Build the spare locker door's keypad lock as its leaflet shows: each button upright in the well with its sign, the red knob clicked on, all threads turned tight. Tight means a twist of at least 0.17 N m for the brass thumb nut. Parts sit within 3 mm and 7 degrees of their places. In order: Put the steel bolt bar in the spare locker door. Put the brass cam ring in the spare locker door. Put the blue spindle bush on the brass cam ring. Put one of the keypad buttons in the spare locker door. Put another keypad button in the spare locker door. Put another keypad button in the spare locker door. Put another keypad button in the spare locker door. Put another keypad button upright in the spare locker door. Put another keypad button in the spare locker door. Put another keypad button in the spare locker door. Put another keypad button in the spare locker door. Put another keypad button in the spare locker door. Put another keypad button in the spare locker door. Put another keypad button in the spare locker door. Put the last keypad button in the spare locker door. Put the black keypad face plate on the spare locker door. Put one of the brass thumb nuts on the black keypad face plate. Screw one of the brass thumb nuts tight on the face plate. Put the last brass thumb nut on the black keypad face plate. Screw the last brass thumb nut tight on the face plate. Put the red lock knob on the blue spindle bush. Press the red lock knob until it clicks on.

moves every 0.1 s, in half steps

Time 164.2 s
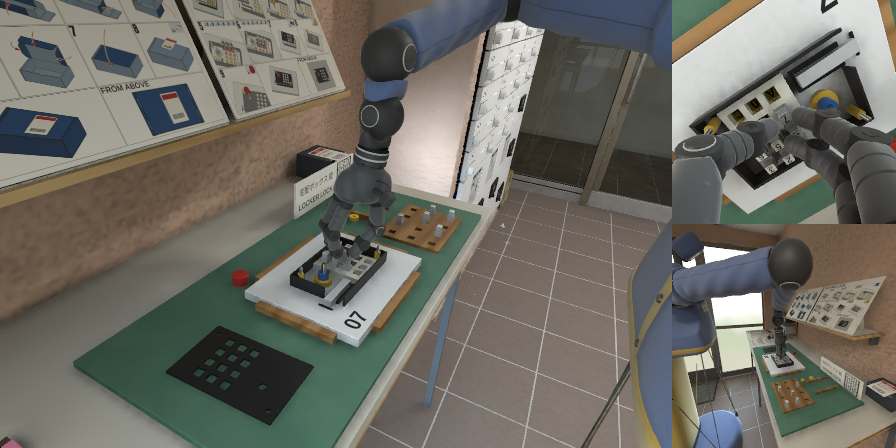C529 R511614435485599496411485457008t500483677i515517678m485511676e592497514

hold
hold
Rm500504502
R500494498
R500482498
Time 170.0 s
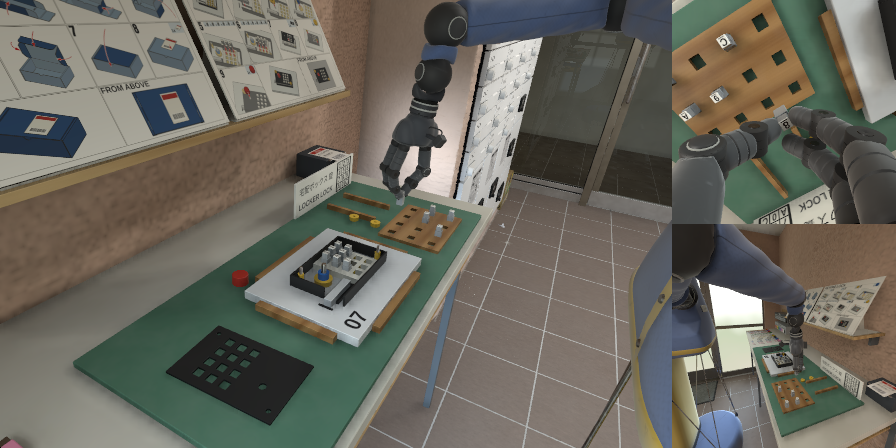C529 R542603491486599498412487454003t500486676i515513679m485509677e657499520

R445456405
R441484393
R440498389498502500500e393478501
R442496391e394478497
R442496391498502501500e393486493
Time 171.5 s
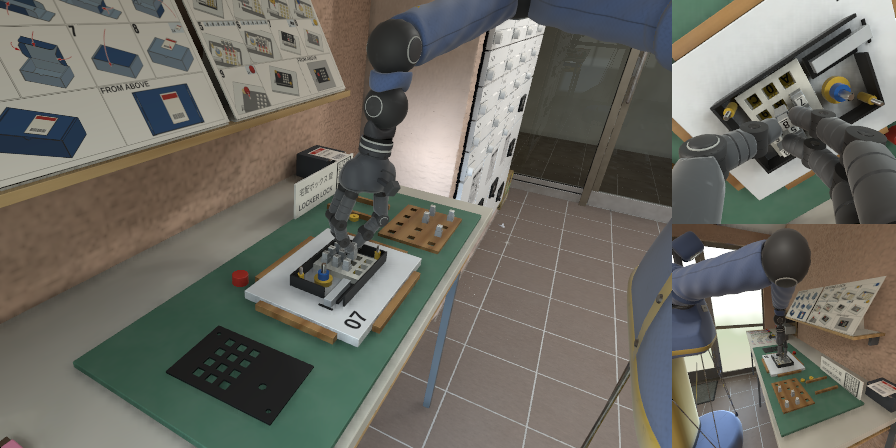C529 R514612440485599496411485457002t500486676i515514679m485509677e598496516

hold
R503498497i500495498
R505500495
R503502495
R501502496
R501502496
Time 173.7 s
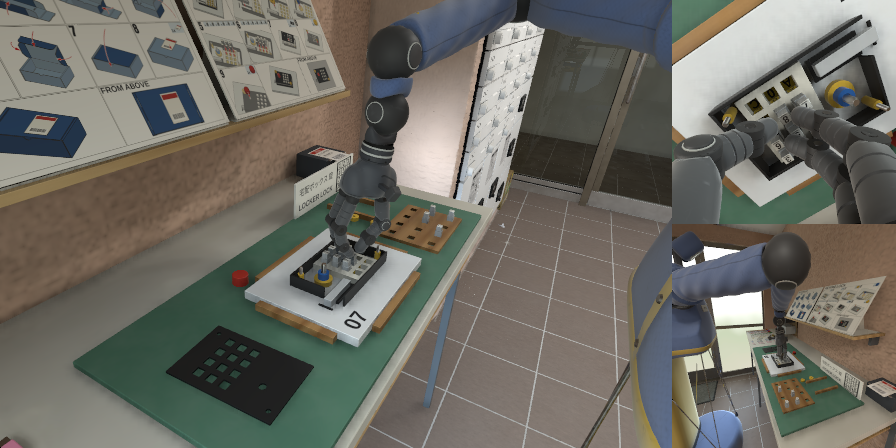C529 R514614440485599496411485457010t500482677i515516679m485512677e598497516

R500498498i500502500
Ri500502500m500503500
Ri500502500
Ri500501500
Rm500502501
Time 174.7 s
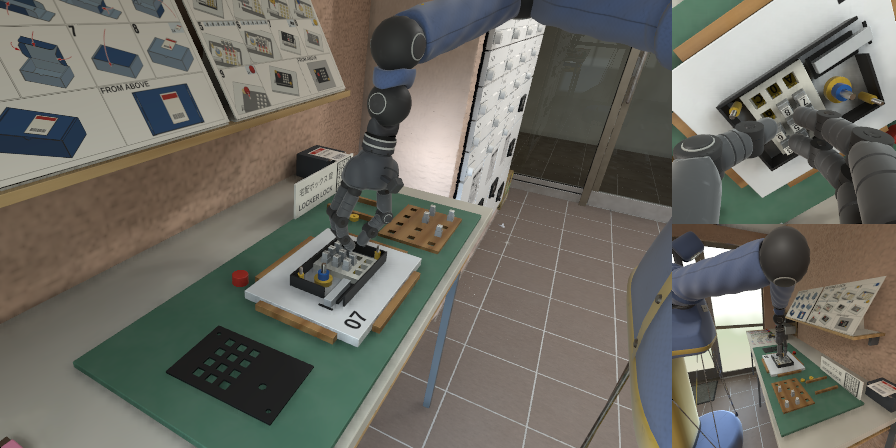C529 R516609441485599496411485457014t500481677i515519678m485517678e601496516

R540462549e584484518
R552476566500498500500e597494515
R560488576500498498500e609504516
R564496583e620516514
R565498588502500499500e627520512
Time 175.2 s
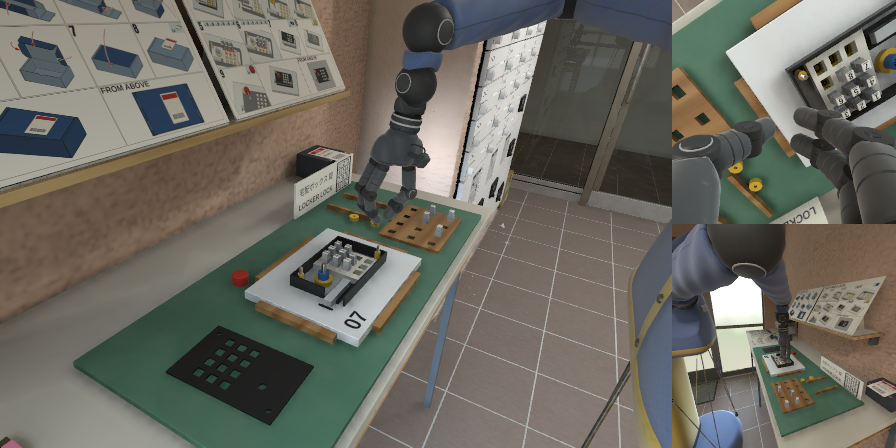C529 R531605462486599496411485456016t500480677i515519678m485518678e628495521

R569498588502498499500e621518502
R569498588
R567496588
R567496590504500499500
R569498588
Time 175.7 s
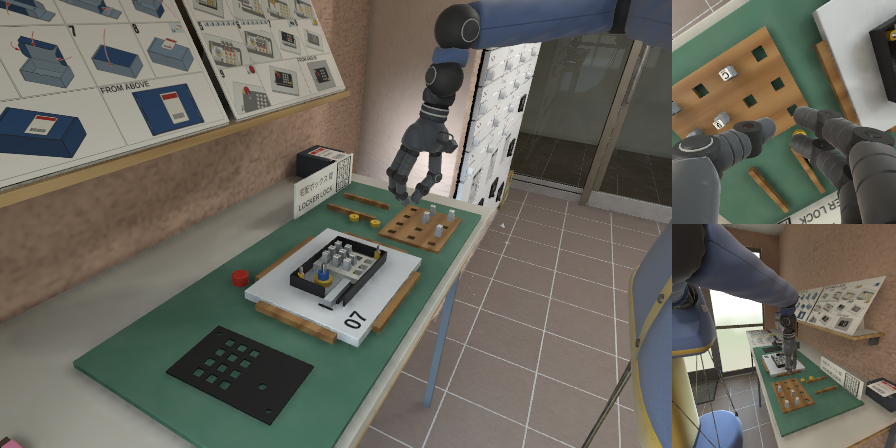C529 R550605487486599497412486455016t500480677i515519678m485518678e660501519

R567498588502498499500e599518480
R567498588
R561506582
R555520571502500499500
R541532551
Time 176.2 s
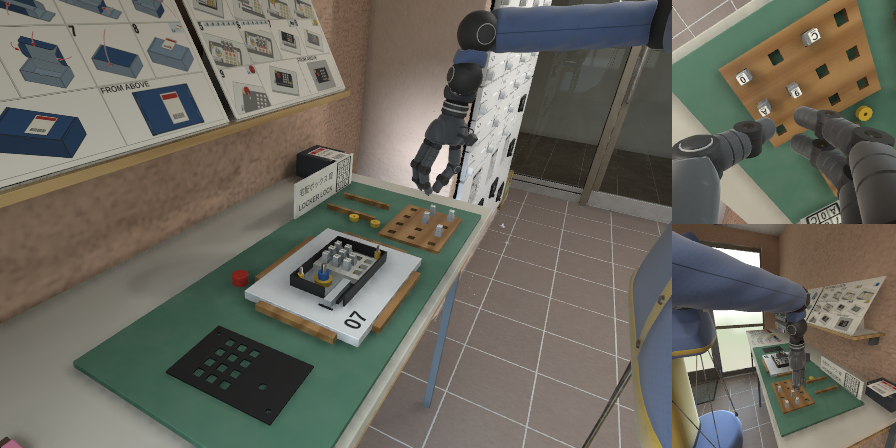C529 R567609510487599497412487454016t500480677i515519678m485518678e683507514

R524540528
R510538511
R502526500
R501512496502500500500
R501502496
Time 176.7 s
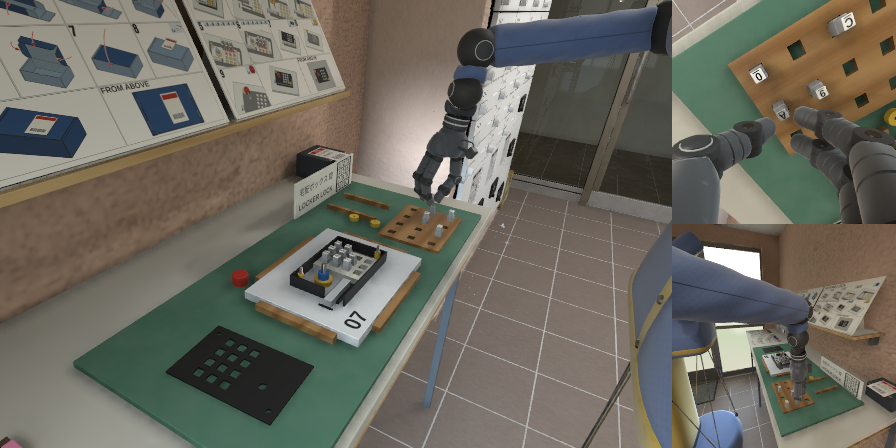C529 R569617512487599498412487454016t500480677i515519678m485518678e685509513

hold
hold
R500508498t500503499i500498499m500498499
R500518498t500504499i500497499
R500520498t500502500i500498500m500499500
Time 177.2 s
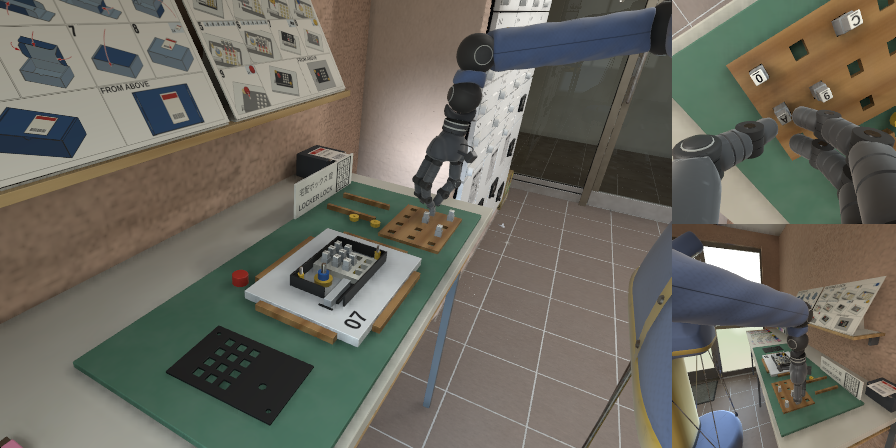C529 R569620513487599498412488454012t500483676i515517678m485517677e685509513

R500516498t500502500i500498500m500498500
R500508498t500498501i500500501m500500501
hold
hold
Rt500505500i500495500m500496500
Ri500494500m500494500
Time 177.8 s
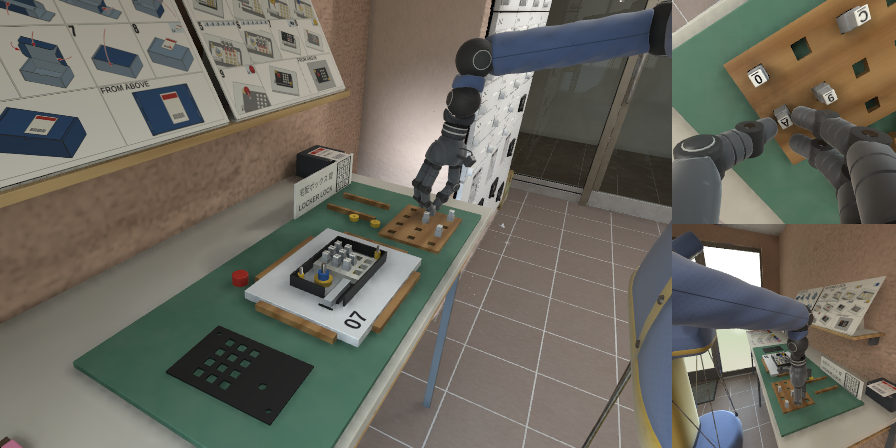C529 R569622513487599498412487454011t500483677i515516679m485516678e684510513

Rt500506500i500494500
Rt500501499i500499499m500494499
Rt500502499i500497499m500499500
Rt500504498i500495498m500498499
hold
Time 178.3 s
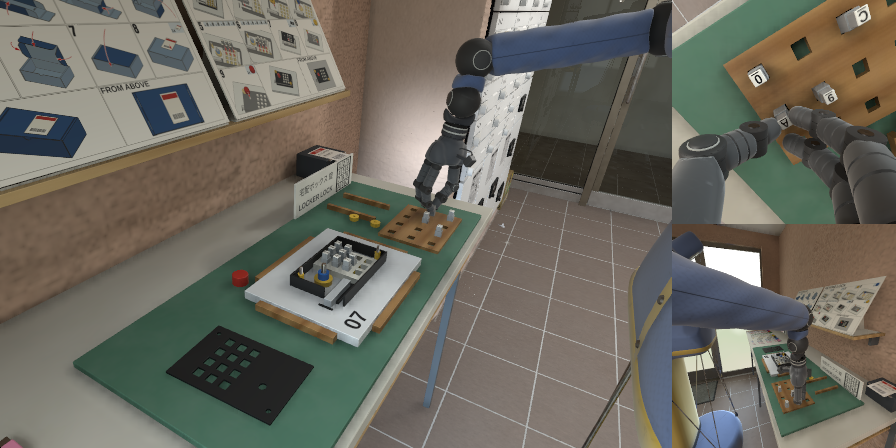C529 R569622513487599498412487454003t500486677i515514679m485510678e684510513

hold
R501482496
R499462496
R493434486e502488499
R482414471e493482502
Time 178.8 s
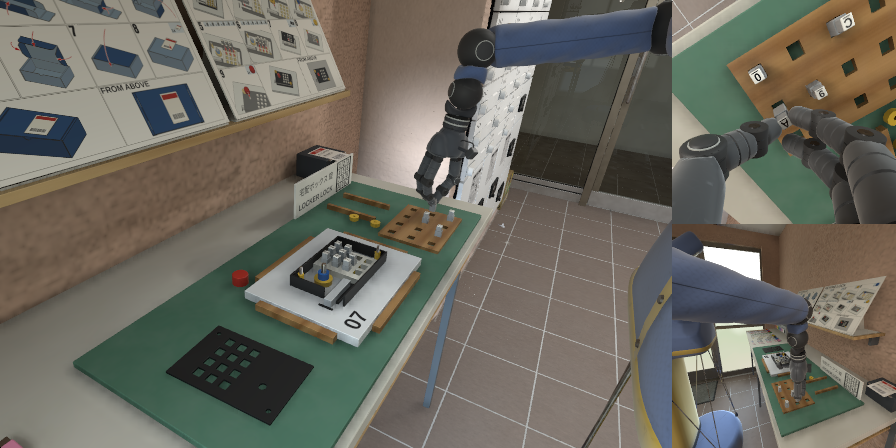C529 R568614512487599498412487454003t500486677i515514679m485509677e685509513

R466416445e471476510
R449432420e449470517
R436456405e429468522
R432476397498502500500
R433490394
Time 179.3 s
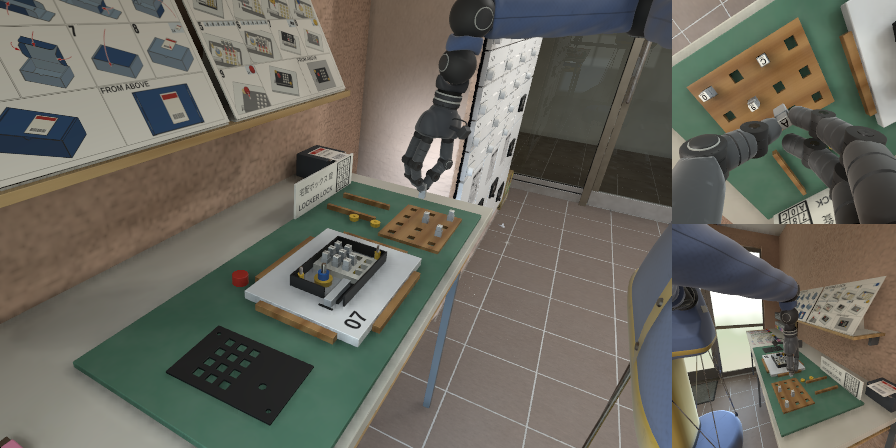C529 R554599491487599498412487455003t500486677i515514679m485509677e668500518

R433496392
R433498392498500501500
R433498392e389476508
R433498394498502501500e382474503
R435498394e381482498
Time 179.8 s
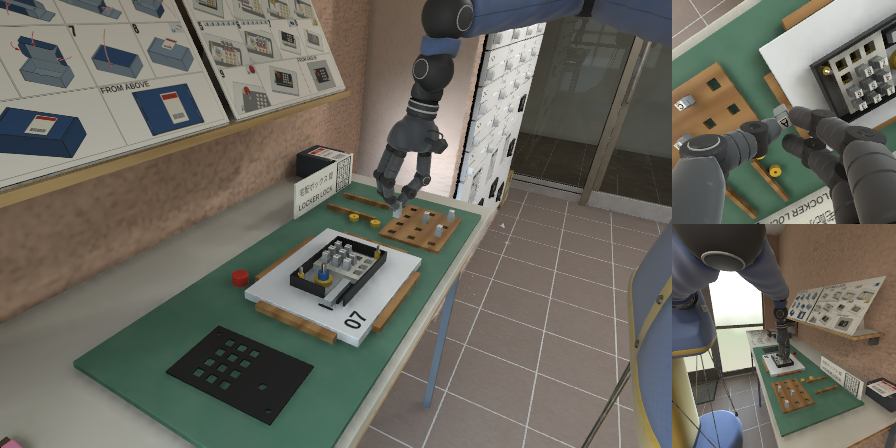C529 R536599462486599498411487456003t500486677i515514679m485509677e635492521

R436502396496500501500e383490491
R437506401e382496484
R442514408498502501500e389504482
R450524418e404510481
R465536440e429522485
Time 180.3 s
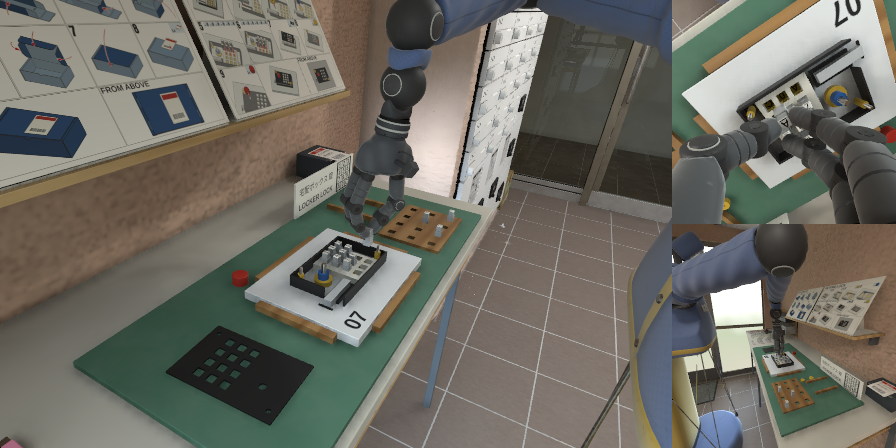C529 R519603437486599497411486457003t500486677i515514679m485509677e600490516

R480542464e459530492
R494538484e489528502
R499524494
R500510498500500502500
hold
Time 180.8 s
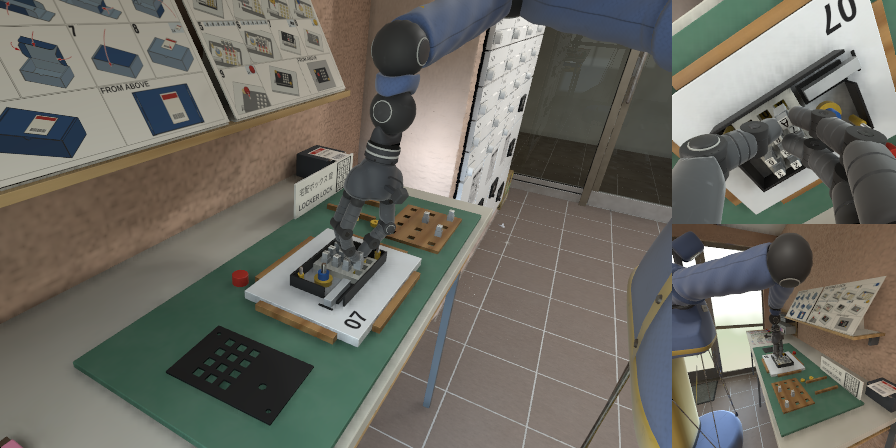C529 R516612432486599496411485457003t500486677i515514679m485509677e593495514

hold
hold
R503498495
R503500495
R501500494
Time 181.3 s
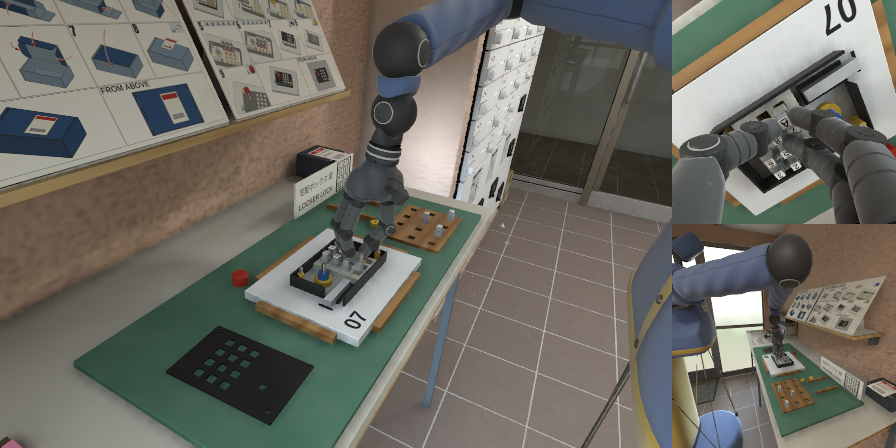C529 R516612432485599496411485457003t500486677i515514679m485509677e593496514

R501502496
R501502496
R500502498
R500504498
R501506496
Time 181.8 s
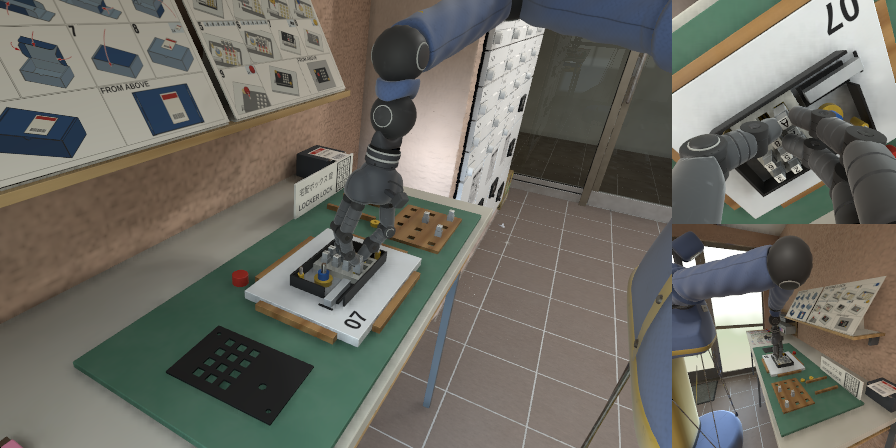C529 R516614432485599496411485457003t500486677i515514679m485509677e593497514

R501504496
hold
hold
Rt500502499i500497499
Rt500501500i500499500
Rt500499500i500501500m500501500
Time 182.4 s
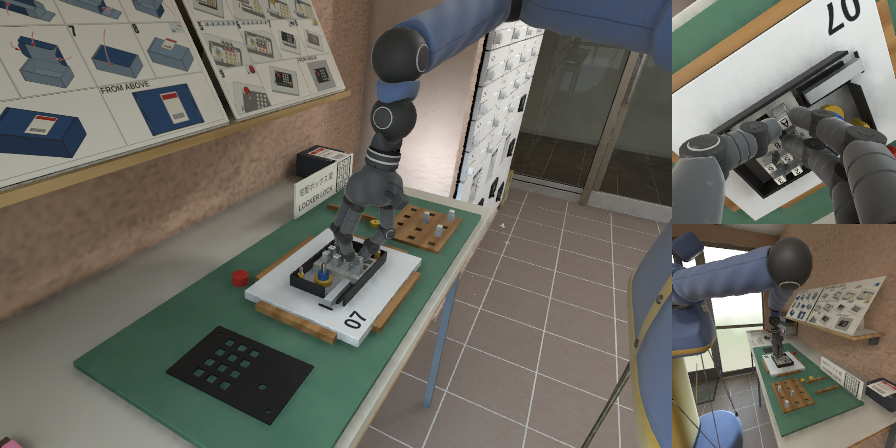C529 R516614432485599496411485457003t500486677i515514679m485508677e593497514

Rt500497500i500503500m500503500
Rt500496499i500504499m500505500
Rt500497500i500503500
hold
Ri500501500m500503500
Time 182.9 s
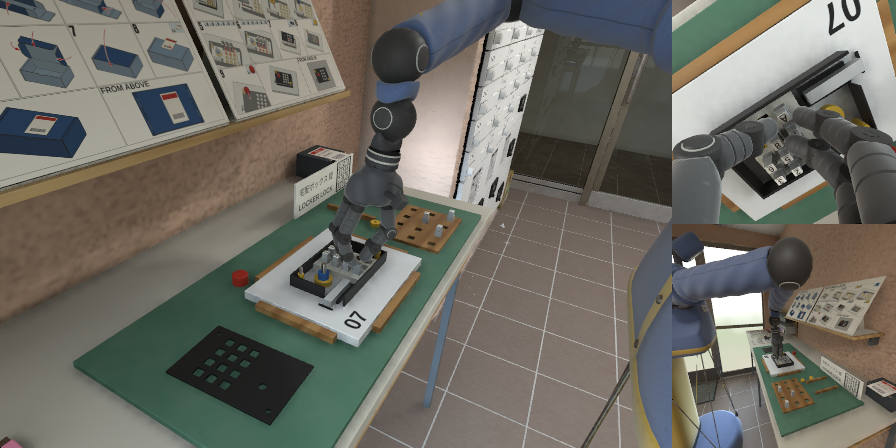C529 R516614432485599496411485457012t500482677i515518679m485514677e593497514

Rm500502501
hold
Ri500499500m500502501
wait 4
R502498499
hold
hold
R501500496
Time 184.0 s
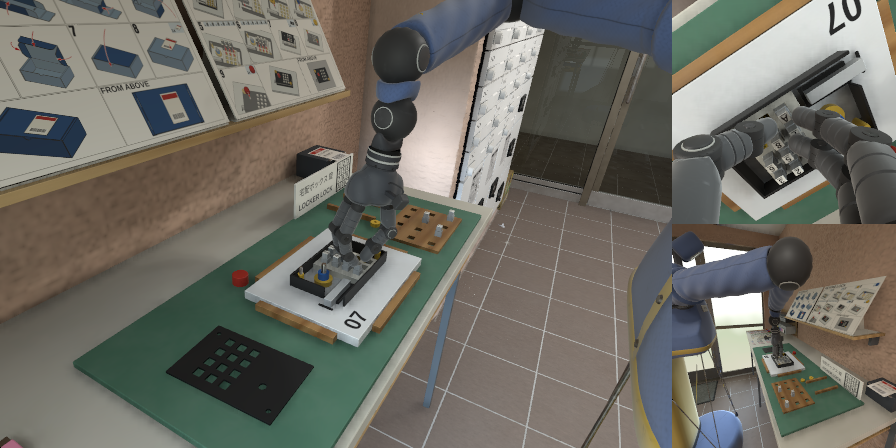C529 R516614432485599496411485457012t500482677i515517679m485516678e593497514

hold
hold
R502488499
R504474501t500499500i500502500m500502501
R515462516t500498500m500503501
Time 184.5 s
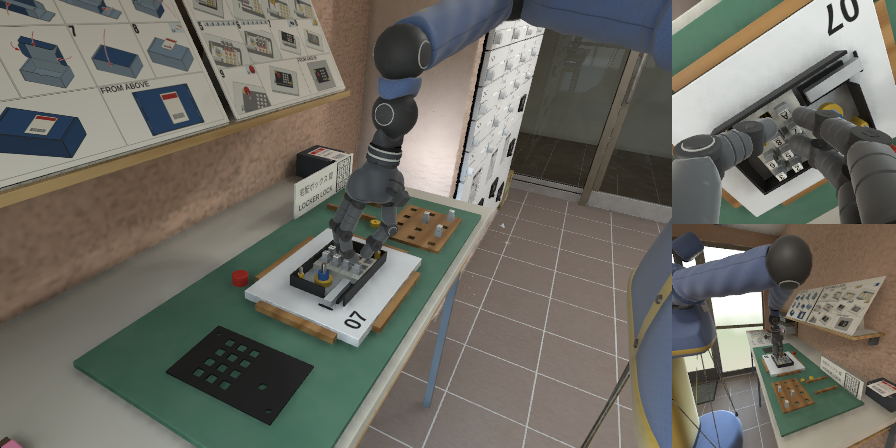C529 R517612432485599496411485457013t500482677i515517679m485516678e594496514

R534454537m500502500e569476514
R551458555e600480522
R560472566e618498524
R568486576502498499500i500500499e626512522
R574492586e640518517
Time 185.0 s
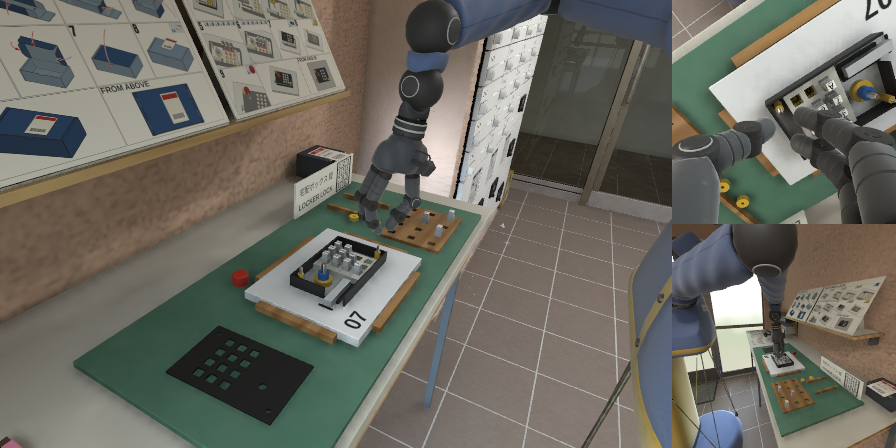C529 R530604448485599496411485456016t500480677i515519679m485518678e621493520

R577496590e646520508
R577496590e644524499
R578496588502498499500e640526492
R578498588e637530487
R577498590
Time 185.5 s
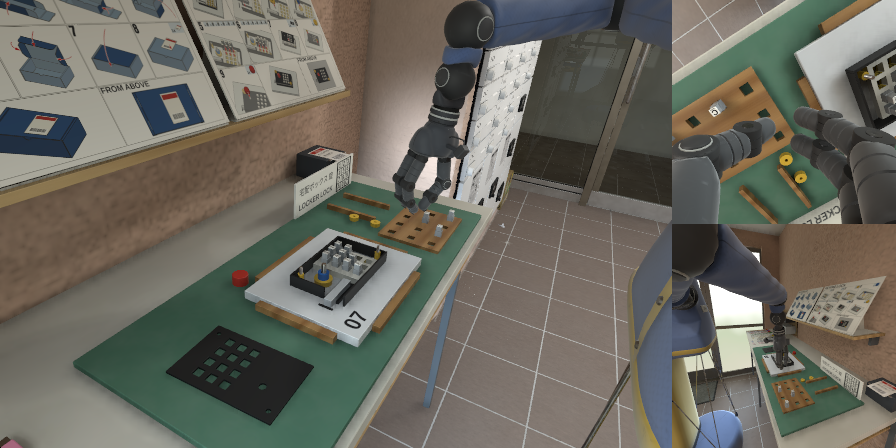C529 R552603474486599496412486455016t500480677i515519678m485518678e660500519

R577498590502500499500
R578502588
R574504586504498499500
R570514578
R561526570
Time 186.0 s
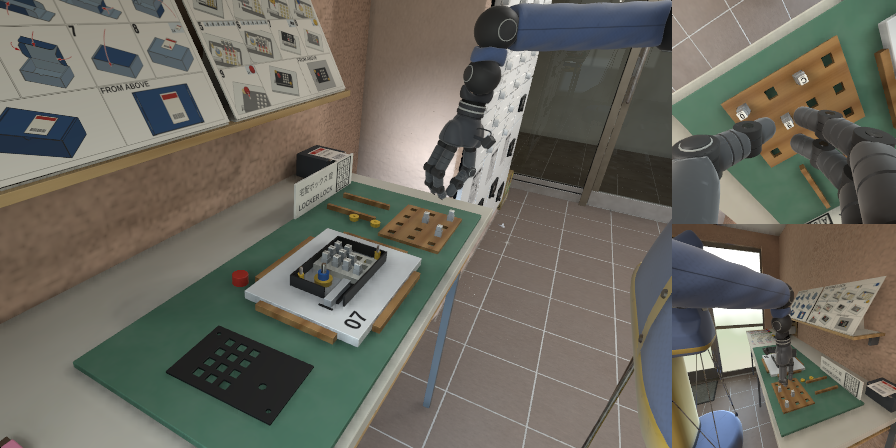C529 R573606498486599497412486454016t500480677i515519678m485518678e690508511

R547538552e548526479
R528546531502500499500
R513540513
R504526501
R501512496
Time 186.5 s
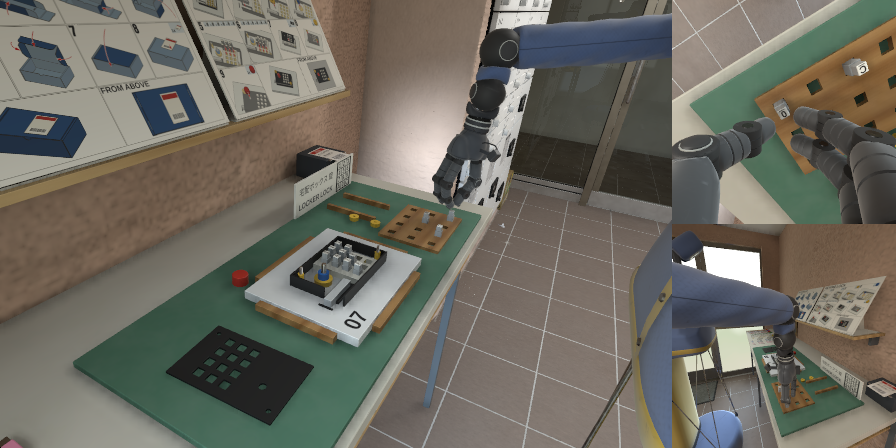C529 R580616507487599498412487454016t500480677i515519678m485518678e696512508

R501502496
hold
hold
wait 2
R499496498
hold
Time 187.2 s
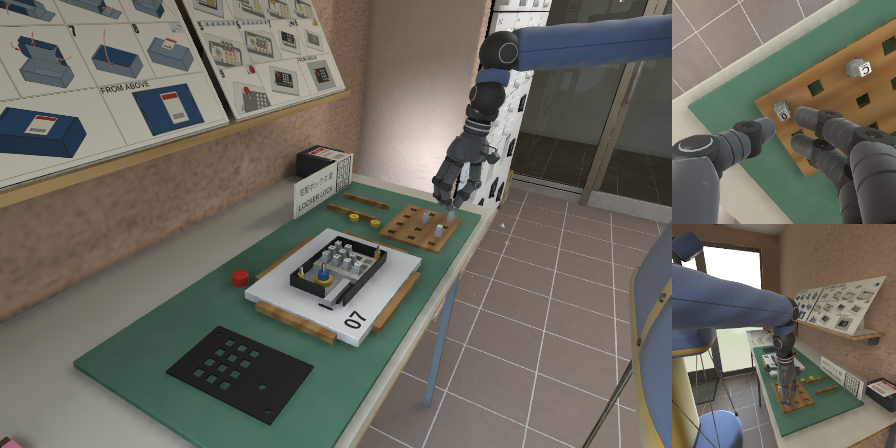C529 R580617507487599498412488454016t500480677i515519678m485518678e696512508

hold
R501506496t500502499i500499500m500499500
R503516497t500503499
R500520498t500504499i500498500m500498500
R500516498t500501500i500499500m500499500
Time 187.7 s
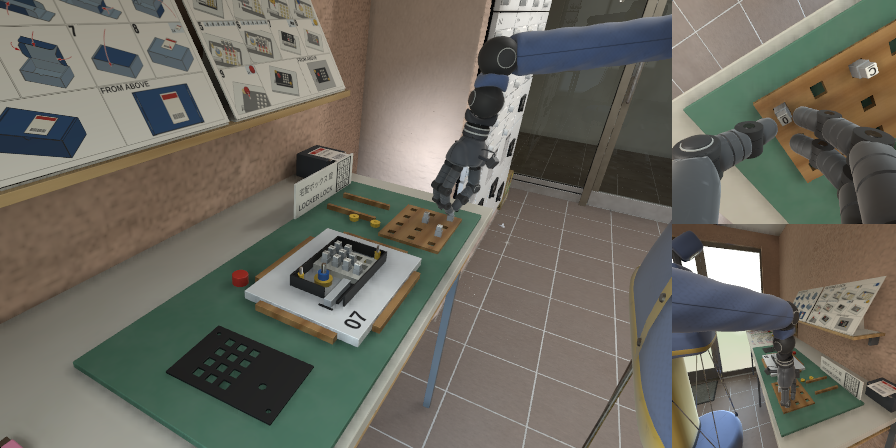C529 R580620507487599498412488454013t500482676i515518678m485517678e696512509

R501508496t500502500i500498500m500498500
Rt500499500i500499500m500501500
Rm500501500
Rt500503500i500497500m500496500
R500496498i500496500
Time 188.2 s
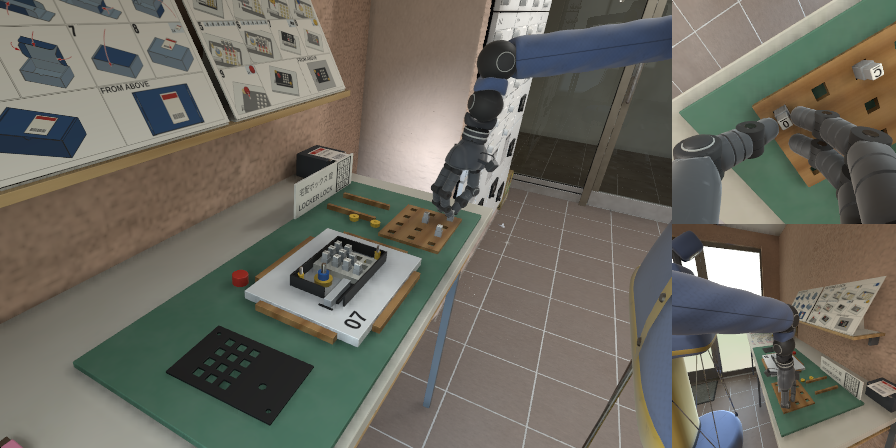C529 R580622506487599498412488454009t500484676i515515678m485515678e696512509

Ri500496500m500495500
Ri500499500m500495500
Rt500499500i500501500m500495500
Rm500495500
Rt500502499i500497499m500500499
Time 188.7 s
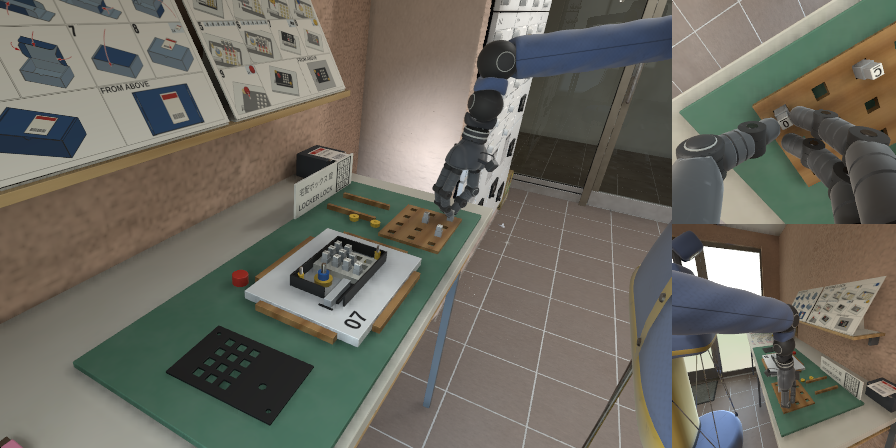C529 R580622506487599498412488454005t500485676i515515678m485508678e696512509

Rt500503499m500500499
hold
hold
R500482498
R499466496
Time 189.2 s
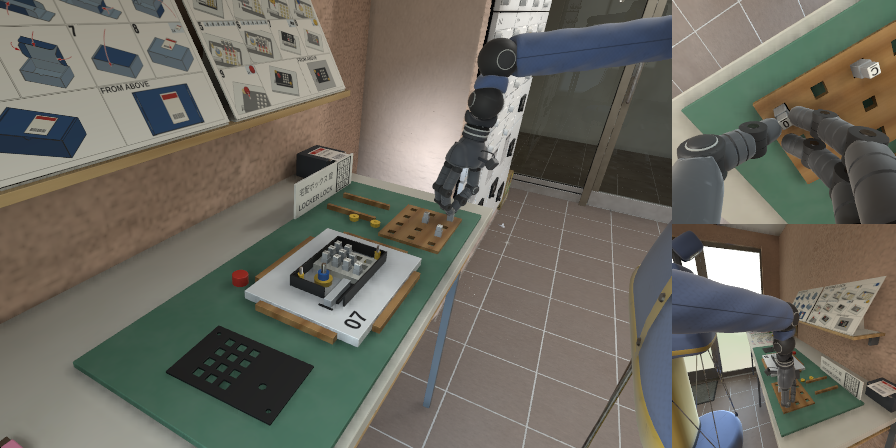C529 R580619507487599498412487454003t500486676i515514678m485508677e696512509

R491440486
R480422473
R458422451
R439438428498502500500
R428462415
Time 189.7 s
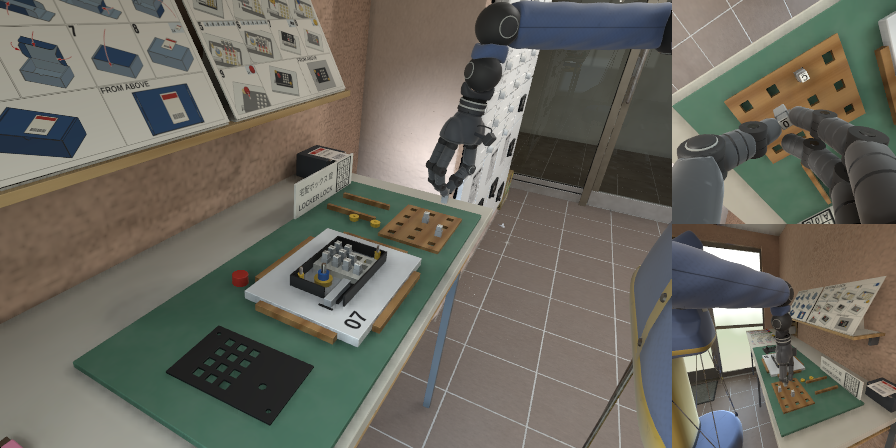C529 R569602494486599498412487455003t500486676i515514678m485508677e688509512

R423480410
R421492407e392452530
R423496408498502501500e390446523
R415494398e374450521
R417496400e373468517
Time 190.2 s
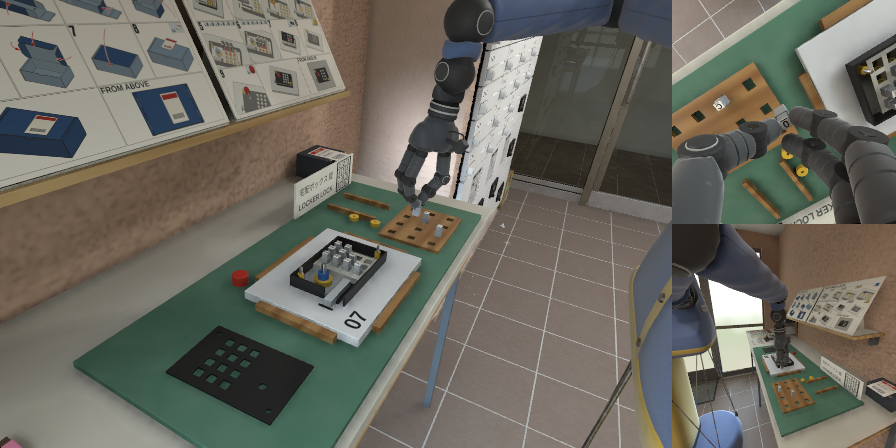C529 R547601470486599498411487456003t500486676i515514678m485508677e656498520

R423500408498500501500e375478505
R425498410e380484502
R428500413498500501500e384490497
R433504418498502501500e387490490
R438512425498502501500e402498489
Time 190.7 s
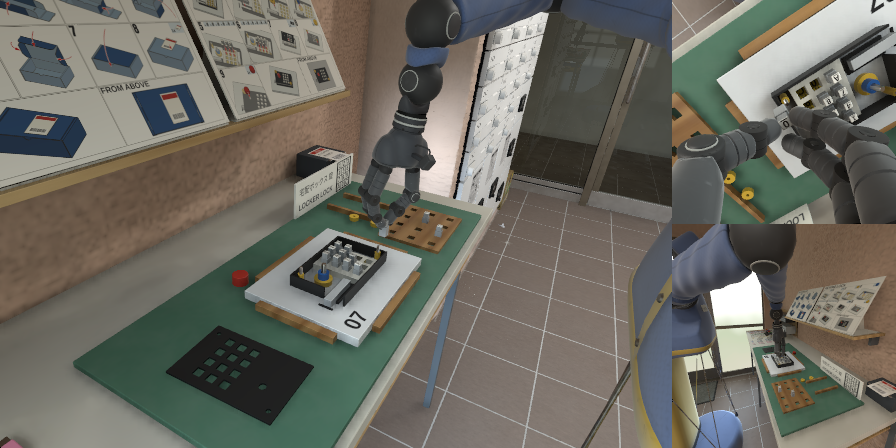C529 R527602447486599497411486457003t500486676i515514678m485508677e619492519

R446518434e411506485
R460528451
R475536467
R490532483
R498520493
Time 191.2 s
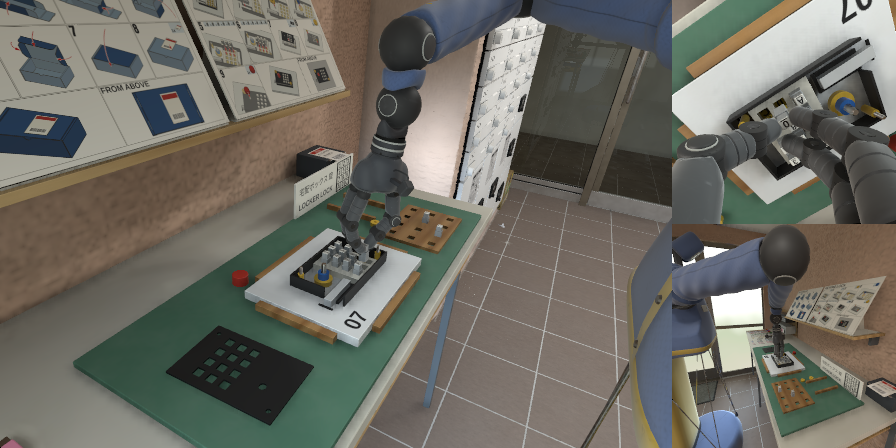C529 R519611437486599496411486457003t500486676i515514678m485508677e600495516

R501508496
hold
R500498498
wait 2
R500496498
hold
R502496499
hold
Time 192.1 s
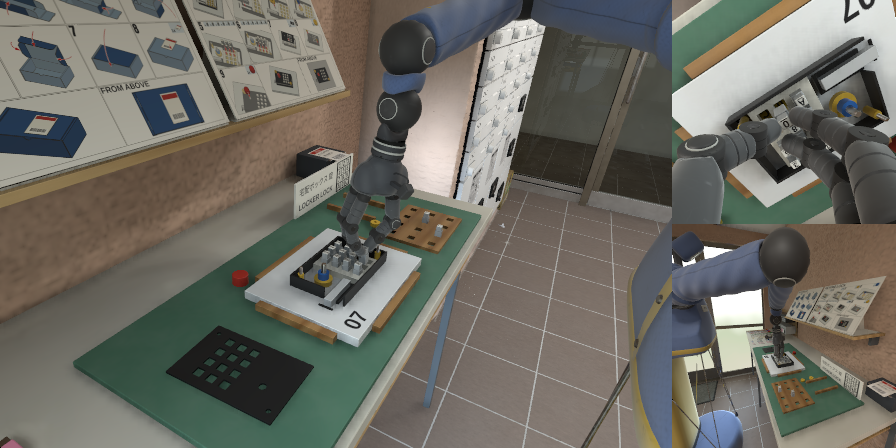C529 R519612437486599496411485457003t500486676i515514678m485508677e601496516

hold
hold
R499500494
R500502492
R500502492
hold
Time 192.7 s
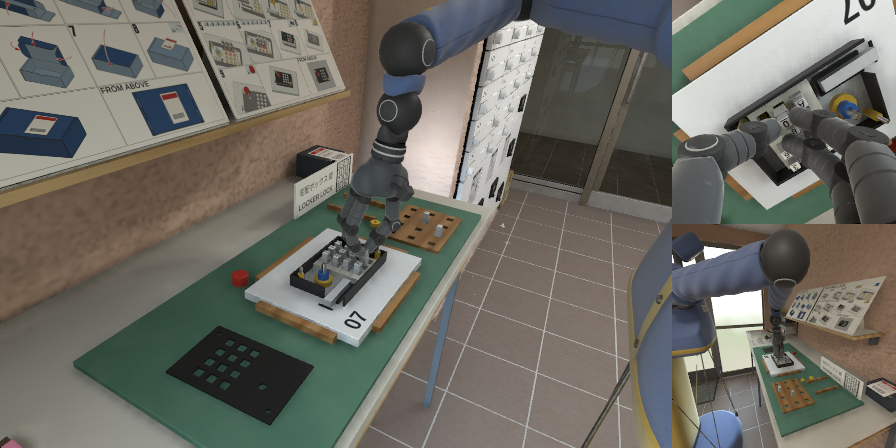C529 R519612437486599496411485457003t500486676i515514678m485508677e600497516

R501502496
R500502498
R500504498
R500506498
hold
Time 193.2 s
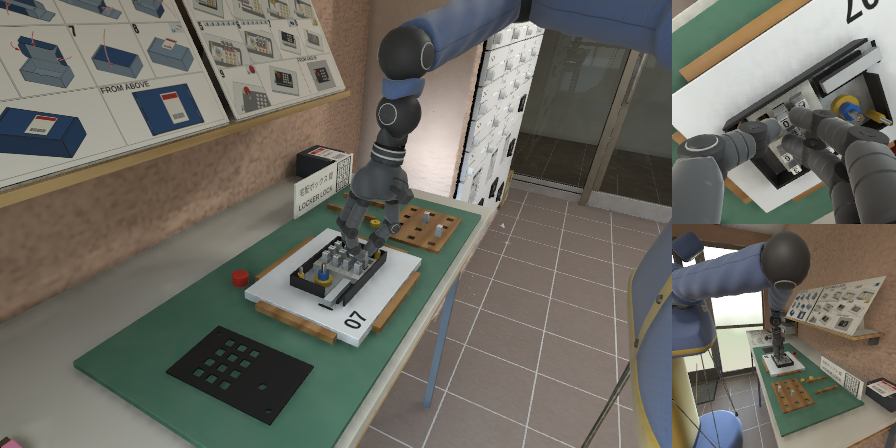C529 R519614437486599496411485457003t500486676i515514678m485508677e599498516

hold
hold
hold
R501498496
hold
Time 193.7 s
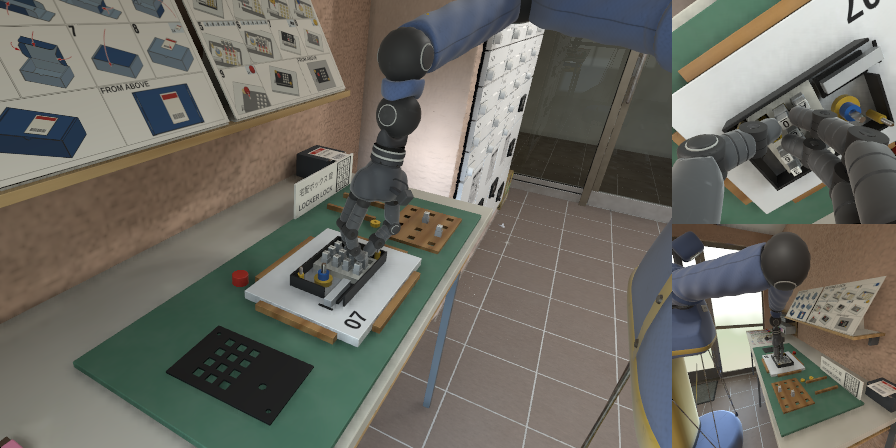C529 R519614437485599496411485457003t500486676i515514678m485508677e599498516

R501498496
hold
R501498496
hold
hold
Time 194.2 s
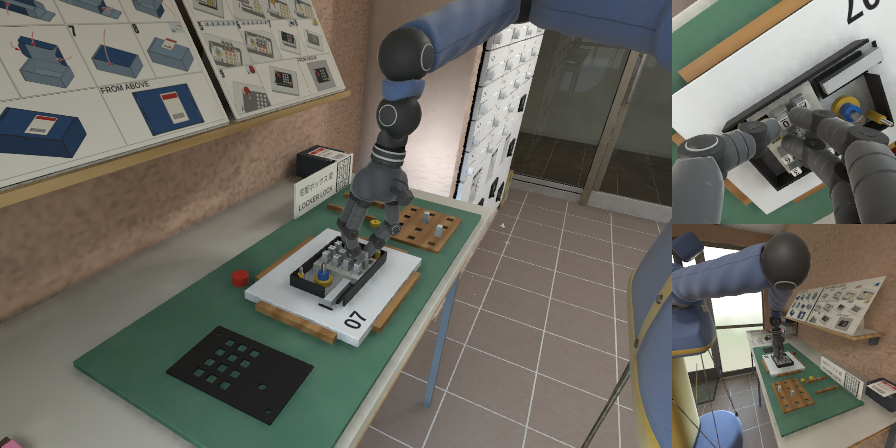C529 R519614437485599496411485457003t500486676i515514678m485508677e599498516

Rt500501500
Ri500499500
Rt500499500i500501500m500501500
Rt500498500i500503500m500503500
Rt500497500
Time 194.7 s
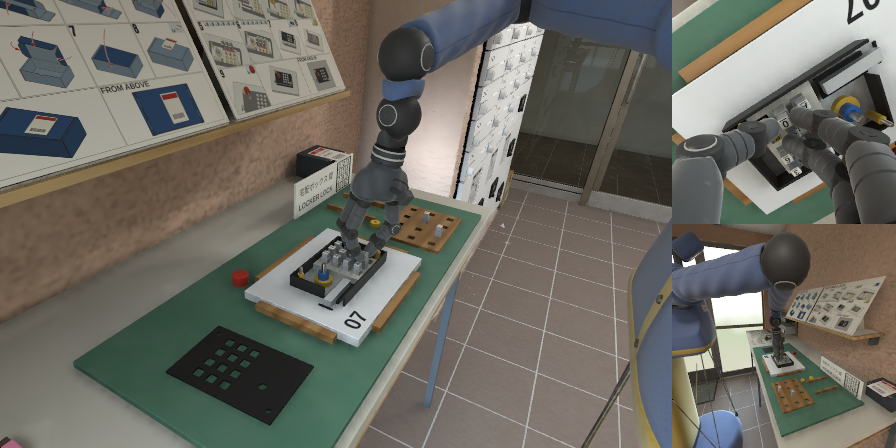C529 R519614437485599496411485457006t500484676i515515678m485509677e599498516

hold
Rt500500499i500502500
Rt500501500m500502501
Ri500502501m500503501
Ri500502501
Ri500503501
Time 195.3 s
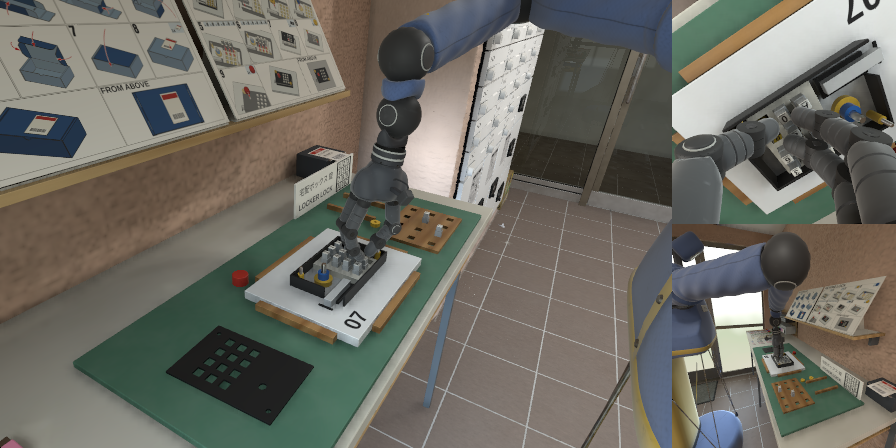C529 R519614437486599496411485457007t500484676i515516678m485510677e599498516

Rm500503501
Rm500503501
R501496496m500504501
R500486498i500503501
R504474501500496500500t500498500i500505501m500505501
R519466515500482498500t500497500i500501500m500505500e539480507
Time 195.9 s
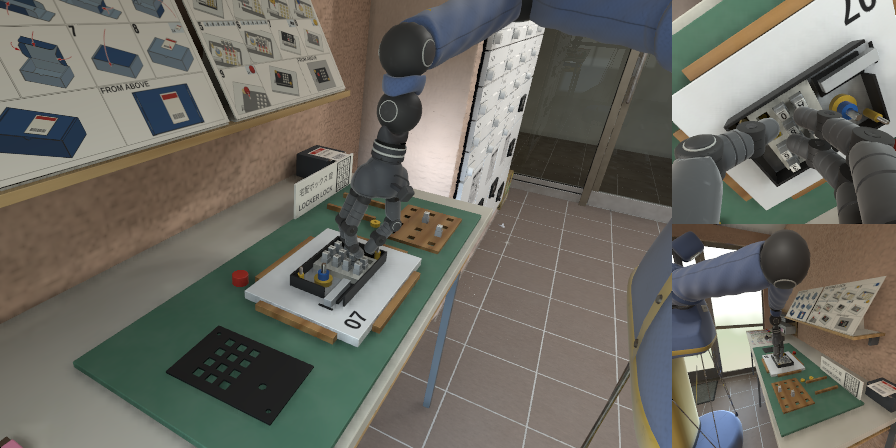C529 R519612437486599496411485456011t500484676i515519678m485514678e601497516

R537466534502464499500m500504500e567480512
R556478550504448499500t500498500i500498499e596494519
R567492563505436497500e608506520
R570498568503430497500i500499500e610510514
R568498568503430497500e605510509
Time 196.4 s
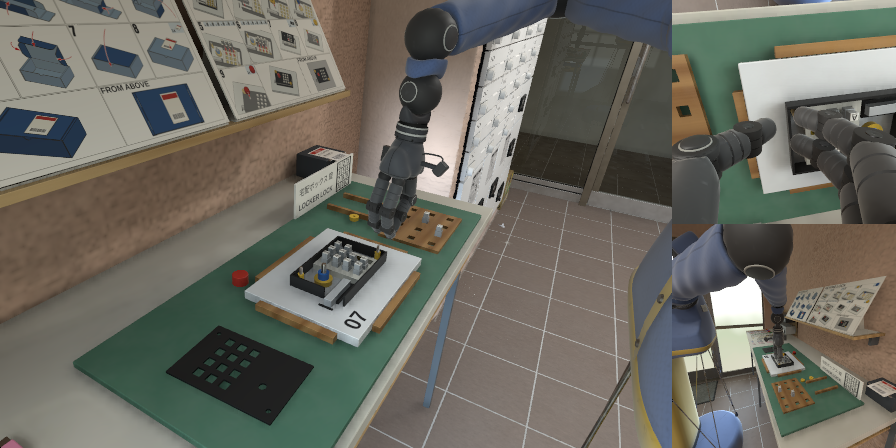C529 R534607451490599492444488418015t500481676i515519678m485518678e625494520

R567496565502430499500e602512504
R569498566502430499500e600514501
R571498566502430499500e599514499
R569498566500430500500e592516493
R567498563500432500500e586518492
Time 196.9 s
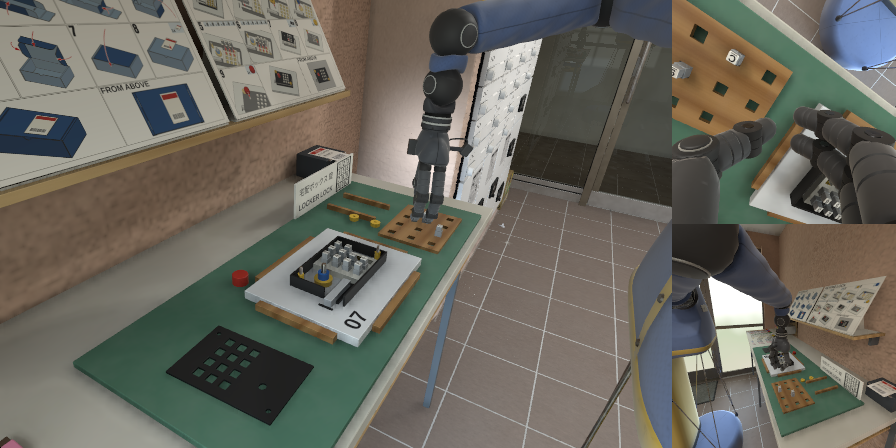C529 R553607470497599489506489401016t500480676i515519678m485518678e653498520

R564506560500436500500e574518491
R553516552498444500500
R535530533500464500500
R517538514500482500500
R505532503
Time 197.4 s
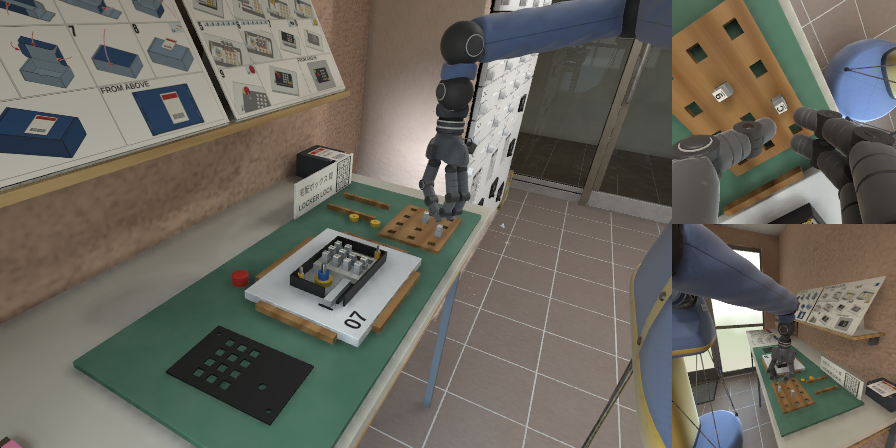C529 R566614482501599486546487412016t500480676i515519678m485518678e665502519

R500518498
R499506496
R501500496
hold
hold
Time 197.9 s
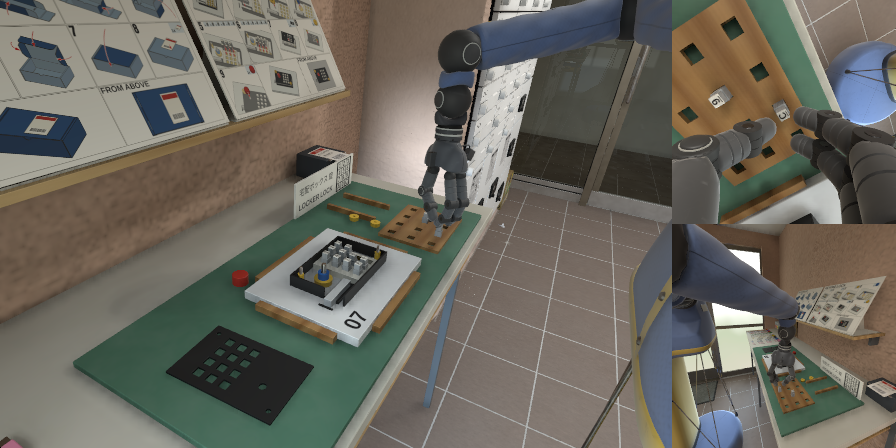C529 R566617482502599486546487412016t500480676i515519678m485518678e665503519

R501508496i500499500m500501500
R501518496t500502499i500497499m500499500
R500520498t500501500i500498500
R500516498t500502500i500498500
R500508498t500502500i500499500
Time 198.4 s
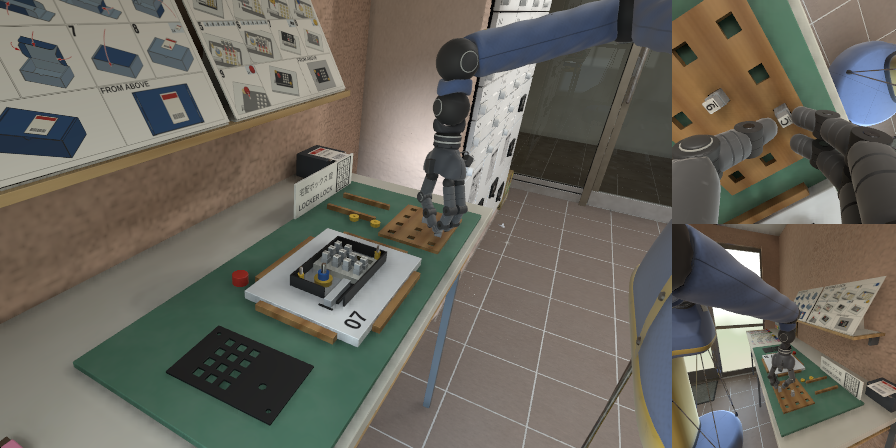C529 R566621482502599486546487412013t500482676i515517678m485517678e664504519

Rt500499500i500501500m500501500
Rt500499500i500501500m500500501
Rt500503500i500496500m500497500
Rm500496500
Ri500495500m500495500
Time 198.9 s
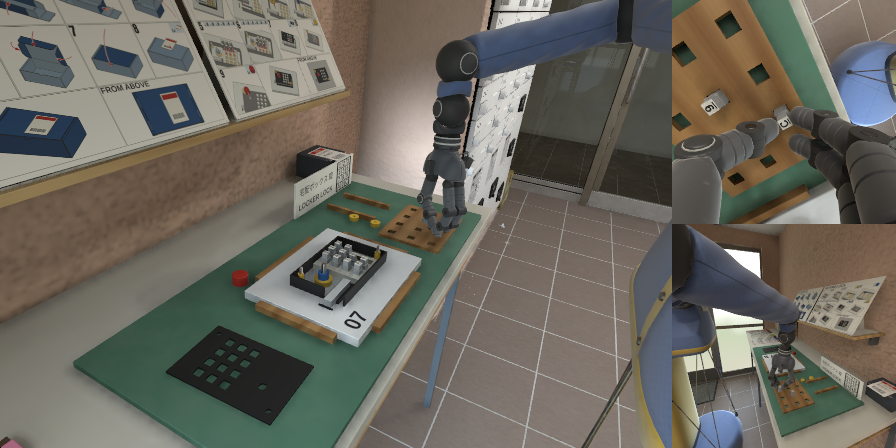C529 R566622482502599487546487412008t500484676i515514678m485515678e664505519

Rt500504500i500495500m500496500
Rt500499500i500500499m500496500
Ri500501499m500495500
R501498496m500495500
Rt500501500i500499500m500500499
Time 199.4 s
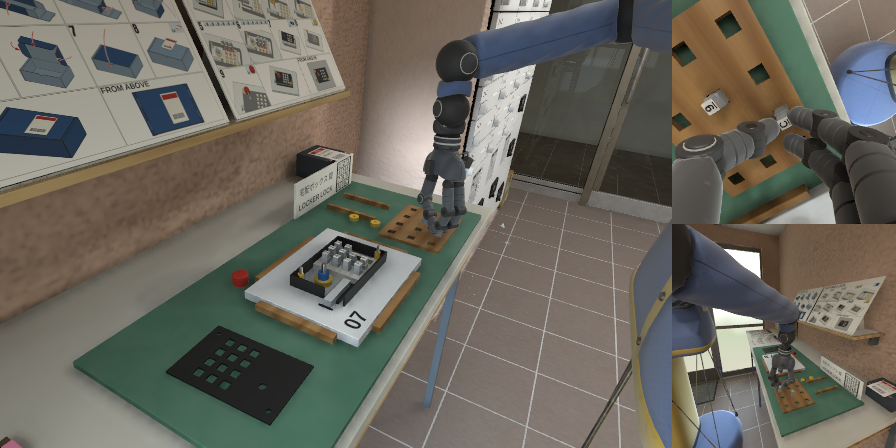C529 R566622482502599487546487412006t500484676i515514678m485509678e664505519

Rt500503499i500497499m500500499
hold
hold
R500484498
R499466498i500498500
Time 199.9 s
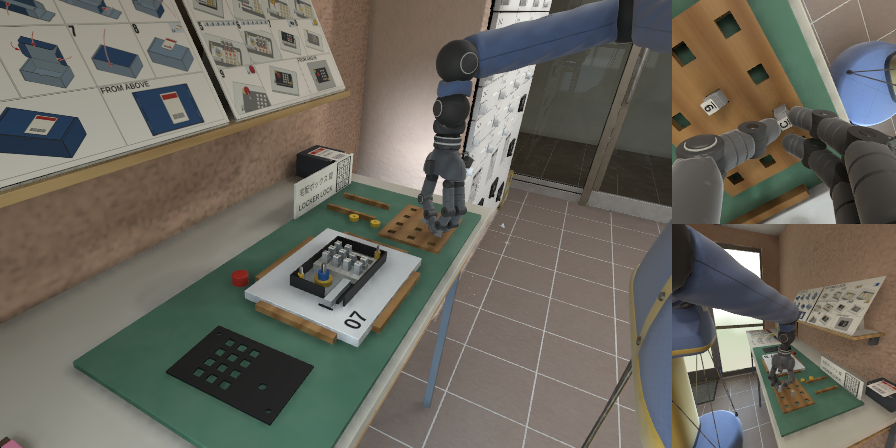C529 R566621482502599487546487412004t500485676i515513678m485509677e664504519

R492440490e502478499
R482420479
R460418460500500498500i500497499
R440430442501502496500
R425452429e395460508
